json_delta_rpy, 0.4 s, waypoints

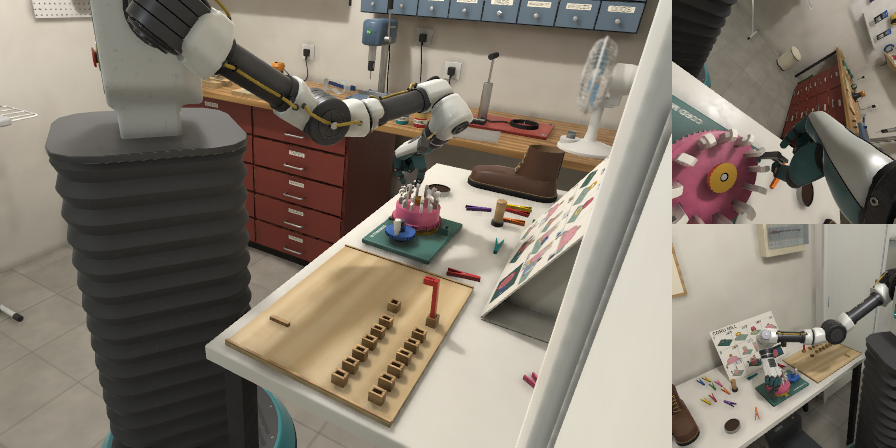R 582 -53 100, 23 10 -97, -47 88 -2, 13, tips 15 27 124, 15 67 125, 6 44 72, -10 41 63, -22 40 57. Base. Camera -85 -1002 535, 39 81 -45, 91 -41 5

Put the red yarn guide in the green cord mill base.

{"arm": {"position": {"x": -16.7, "y": -40.2, "z": 54.2}, "rotation": {"roll": 0.4, "pitch": 1.4, "yaw": -9.4}, "thumb": {"thumb_x": 0.1, "thumb_y": 0.0, "thumb_z": 0.0}, "index": {"index_x": -0.1, "index_y": 0.3, "index_z": 0.3}, "middle": {"middle_x": 0.0, "middle_y": 0.0, "middle_z": 2.0}, "ring": {"ring_x": 0.0, "ring_y": -1.2, "ring_z": 2.1}, "little": {"little_x": 1.2, "little_y": -0.3, "little_z": 1.7}}, "base": {"forward": 0.1, "left": 0.1, "turn_left": 0.0}}
